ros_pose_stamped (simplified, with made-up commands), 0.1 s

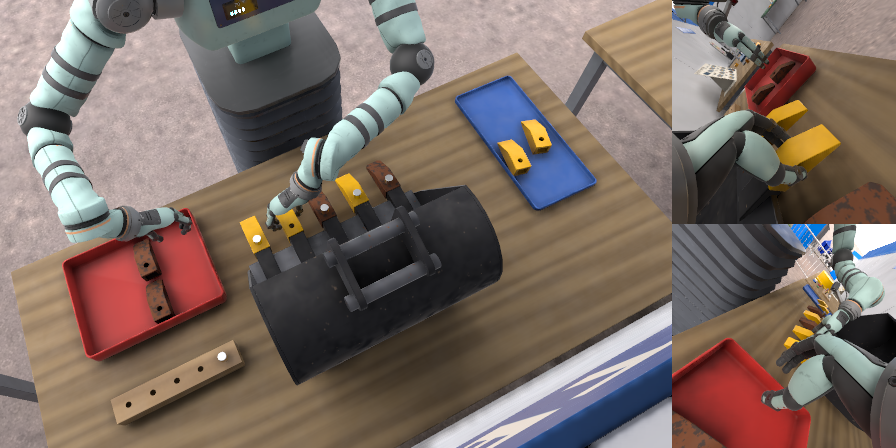R 325 -355 118, 0 0 -100, 0 100 0, 37, tips 13 14 105, 20 63 105, 5 62 106. L 385 -121 77, 0 1 -100, -3 100 1, 37, tips 13 -14 105, 18 -63 106, 4 -64 106. Base. Camera 895 -206 1051, -41 16 -90, 44 90 -4
right_pose: {position: {x: 0.3251, y: -0.3546, z: 0.1178}, orientation: {x: 0.002, y: -1.000, z: 0.002, w: 0.002}}
right_gripper: {position: 0.0366}
right_thumb: {thumb_x: 0.0130, thumb_y: 0.0137, thumb_z: 0.1047}
right_index: {index_x: 0.0199, index_y: 0.0631, index_z: 0.1053}
right_middle: {middle_x: 0.0054, middle_y: 0.0625, middle_z: 0.1056}
left_pose: {position: {x: 0.3849, y: -0.1207, z: 0.0766}, orientation: {x: -0.015, y: 1.000, z: 0.005, w: 0.000}}
left_gripper: {position: 0.0369}
left_thumb: {thumb_x: 0.0134, thumb_y: -0.0138, thumb_z: 0.1049}
left_index: {index_x: 0.0185, index_y: -0.0629, index_z: 0.1057}
left_middle: {middle_x: 0.0041, middle_y: -0.0636, middle_z: 0.1058}
base: {forward: 0.0000, left: 0.0000, turn_left: 0.000}

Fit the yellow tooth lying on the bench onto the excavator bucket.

right_pose: {position: {x: 0.3409, y: -0.2963, z: 0.1251}, orientation: {x: 0.001, y: -1.000, z: -0.001, w: 0.001}}
right_gripper: {position: 0.0311}
right_thumb: {thumb_x: 0.0130, thumb_y: 0.0192, thumb_z: 0.1037}
right_index: {index_x: 0.0199, index_y: 0.0607, index_z: 0.1049}
right_middle: {middle_x: 0.0054, middle_y: 0.0593, middle_z: 0.1047}
left_pose: {position: {x: 0.3796, y: -0.1145, z: 0.1039}, orientation: {x: 0.000, y: 1.000, z: 0.006, w: 0.002}}
left_gripper: {position: 0.0422}
left_thumb: {thumb_x: 0.0134, thumb_y: -0.0103, thumb_z: 0.1049}
left_index: {index_x: 0.0185, index_y: -0.0670, index_z: 0.1057}
left_middle: {middle_x: 0.0041, middle_y: -0.0671, middle_z: 0.1058}
base: {forward: 0.0001, left: 0.0000, turn_left: 0.000}
